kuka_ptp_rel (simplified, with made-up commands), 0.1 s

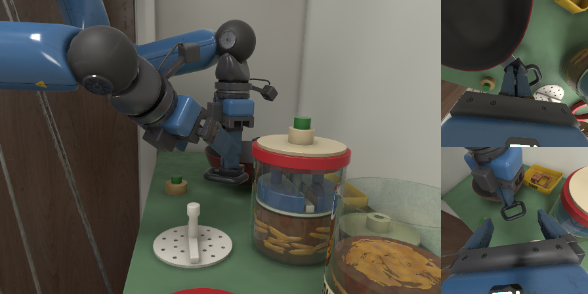R joints 14 -36 125 48 -59 114, 355 -136 130, 64 50 -58, 62 -79 0, 94. L joints -39 14 88 0 -102 -136, 424 -59 81, 0 0 -100, 9 -100 0, 9. Torso joints 723. Base. Camera 239 -651 252, 26 94 -23, 96 -26 3

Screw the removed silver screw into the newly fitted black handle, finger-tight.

L: PTP_REL {A1 0.05, A2 -0.08, A3 0.10, A4 0.13, A5 0.12, A6 -8.75}
L: GRIP(5.9)
